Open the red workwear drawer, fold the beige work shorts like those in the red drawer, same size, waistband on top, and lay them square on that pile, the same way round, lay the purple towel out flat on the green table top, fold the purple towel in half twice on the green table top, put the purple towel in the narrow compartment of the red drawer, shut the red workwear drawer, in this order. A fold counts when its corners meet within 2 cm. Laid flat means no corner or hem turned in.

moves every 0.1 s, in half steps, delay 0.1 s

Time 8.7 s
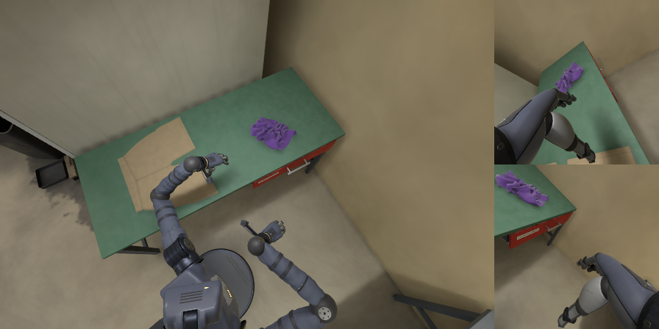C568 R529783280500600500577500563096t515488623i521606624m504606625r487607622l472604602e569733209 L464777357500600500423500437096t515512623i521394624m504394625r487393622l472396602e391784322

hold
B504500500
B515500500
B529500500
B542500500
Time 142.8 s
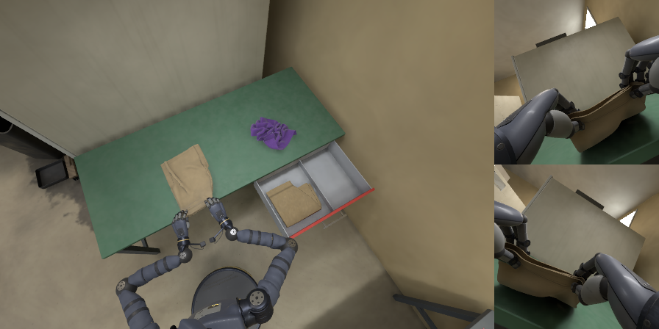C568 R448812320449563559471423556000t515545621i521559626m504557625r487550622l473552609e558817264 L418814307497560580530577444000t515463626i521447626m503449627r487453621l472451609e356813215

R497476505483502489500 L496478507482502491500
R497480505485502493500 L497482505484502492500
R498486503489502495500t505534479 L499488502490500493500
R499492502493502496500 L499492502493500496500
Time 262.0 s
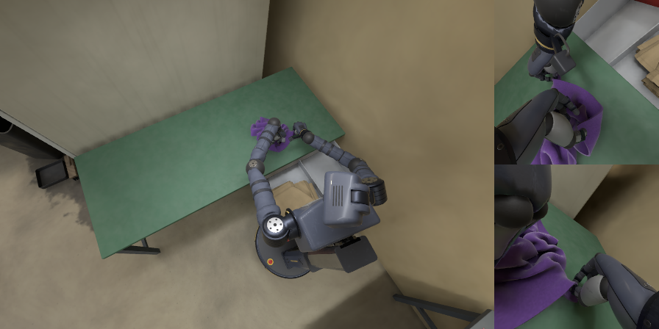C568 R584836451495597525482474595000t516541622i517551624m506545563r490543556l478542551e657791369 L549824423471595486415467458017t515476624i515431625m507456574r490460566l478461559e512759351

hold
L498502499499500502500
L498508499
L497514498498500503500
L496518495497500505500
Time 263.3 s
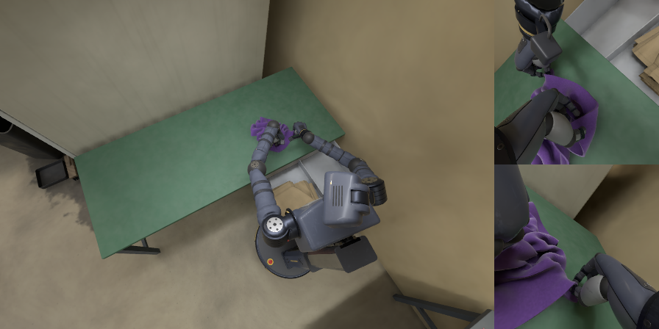C568 R584836451495597525482474595000t516541622i517551624m506545563r490543556l478542551e657791369 L547831422468593484416464459011t515471624i515434625m507456574r490460566l479461559e514761350

L495498497t499500500i499500500m500500501r501500500l500500501
L495498497t500494499i500505499m500500499r500500499l500500499
L497498498t502481492i503518492m500500497r500499498l500500498
L497498498t503472487i505527487m500500497r500500497l501500497
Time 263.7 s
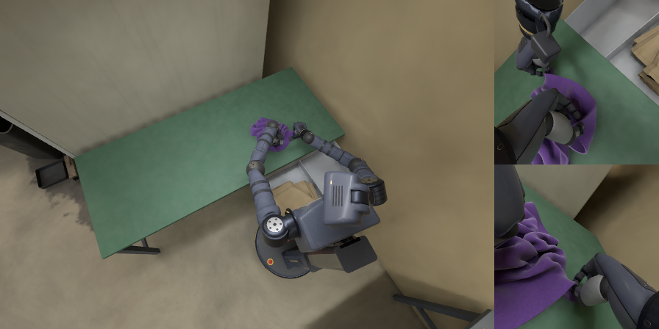C568 R584836451495597525482474595000t516541622i517551624m506545563r490543556l478542551e657791369 L546830421468593484416464459000t516462622i517443623m507456573r490460564l479461558e512761350

L497498498t504469482i505530482m500500497r500500497
L496498500i503530482m500500497r500500497l501499498
Lt505469482i506531481m500500497l500500498
Lt505470484i506529483m500500497r500500497l500500498
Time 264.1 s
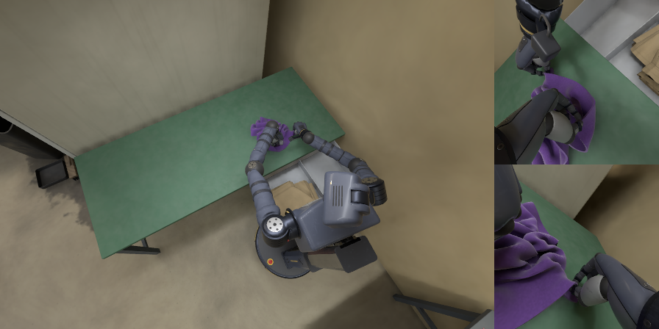C568 R584836451495597525482474595000t516541622i517551624m506545563r490543556l478542551e657791369 L545830421468593484416464459000t515459621i517446623m507456568r490460561l479460555e511761350

Lt504474488i505525487m500500497l500500498
Lt503479491i504521490m500500497r500499497l500499498
Lt502485495i503516494m500500497l500499498
Lt502490497i502511496m500499498
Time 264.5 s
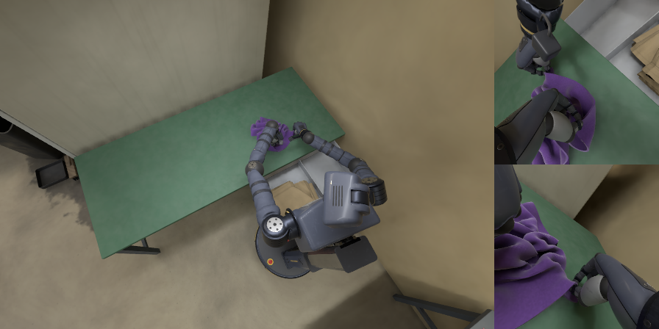C568 R584836451495597525482474595000t516541622i517551624m506545563r490543556l478542551e657791369 L545830421468593484416464459000t515458622i517445624m507456564r490459557l479460552e511761350

Lt501494499i501508498r499499499l500499499
Lt500496499i499505498m500499499
Lt499508502i498494502m500500502r500499502l500500501
Lt500508502i499493502m500501508r500501507l501502506
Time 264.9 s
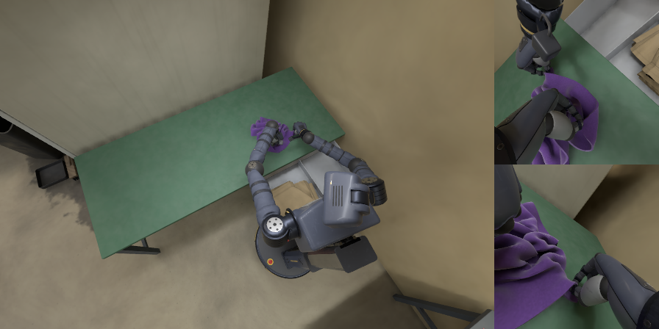C568 R584836451495597525482474595000t516541622i517551624m506545563r490543556l478542551e657791369 L545830421468593484416464459000t515458623i517447624m507455563r490458556l478458551e511761350

Lt500507501
Ll500501504
Lm499500502r500500502l500500502
Lm499500502r500500502l500500502
